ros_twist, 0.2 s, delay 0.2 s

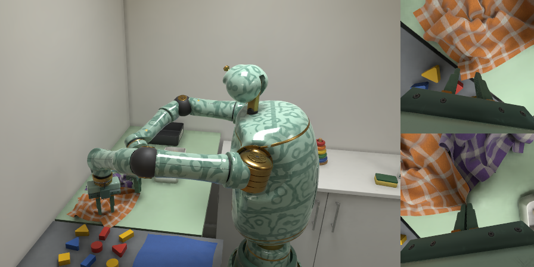R 552 -25 38, 1 -1 -100, -11 -99 1, 2. L 616 153 55, -1 0 -100, -86 -50 1, 34. Base. Camera 128 1188 857, 13 -91 -40, -99 -15 3

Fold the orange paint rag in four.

right_twist: {linear: {x: -0.029, y: -0.016, z: -0.005}, angular: {x: 0.01, y: 0.03, z: -0.15}}
right_gripper: {position: 0.000}
left_twist: {linear: {x: -0.014, y: -0.006, z: 0.002}, angular: {x: 0.00, y: -0.01, z: 0.67}}
left_gripper: {position: 0.034}
cmd_vel: {linear: {x: 0.000, y: 0.000}, angular: {z: 0.00}}
